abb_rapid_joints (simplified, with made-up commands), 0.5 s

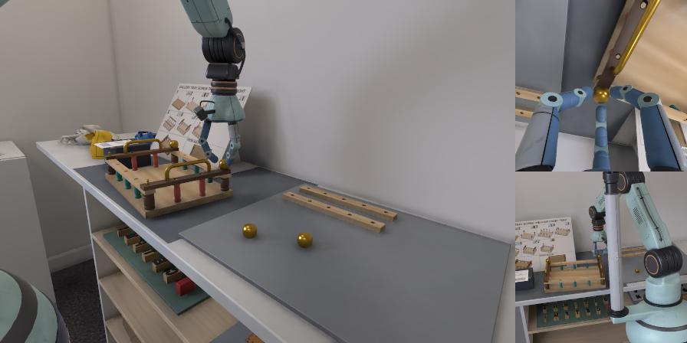R joints -20 29 98 -3 45 -55, 475 179 103, 1 1 -100, 22 98 1, 30, tips 0 -23 146, 20 11 146, -19 11 146. Torso joints 280. Base. Camera 33 -362 284, 69 66 -30, 70 -71 3
MoveAbsJ [-20.1,28.9,97.7,-3.4,45.4,-55.1], v10, fine, tool0;
g_MoveTo 29.5;
Set_thumb [0.0,-22.8,146.3];
Set_index [20.1,11.5,146.2];
Set_middle [-19.4,11.2,146.3];
Set_torso [280.0];
Set_base [0.0,0.0,0.0];

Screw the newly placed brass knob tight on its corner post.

MoveAbsJ [-20.0,29.4,96.9,-3.1,46.4,-119.0], v10, fine, tool0;
g_MoveTo 29.3;
Set_thumb [0.0,-22.9,146.2];
Set_index [20.2,11.5,146.2];
Set_middle [-18.9,10.5,146.3];
Set_base [-0.2,-0.2,0.0];
